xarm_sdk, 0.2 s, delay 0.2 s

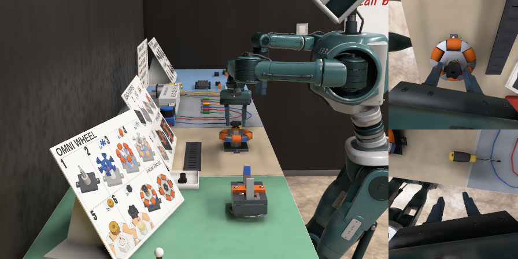R 340 -366 1020, 0 1 -100, 49 -87 -1, 44. L 421 -94 949, 0 -1 -100, 100 -7 0, 50. Base. Camera 258 1963 1454, 15 -96 -25, -99 -15 -2
right.set_servo_cartesian([340.0, -365.6, 1019.9, -179.6, 0.1, 29.2])
right.set_gripper_position(339)
left.set_servo_cartesian([420.9, -93.6, 949.2, -179.8, 0.4, 86.0])
left.set_gripper_position(385)
base.move(0.0, 0.0, 0.0)

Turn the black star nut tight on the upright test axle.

right.set_servo_cartesian([339.8, -365.4, 1020.2, -179.6, 0.1, 29.2])
left.set_servo_cartesian([420.8, -93.5, 949.3, -179.9, -0.1, 141.0])
base.move(-0.1, 0.2, 0.0)
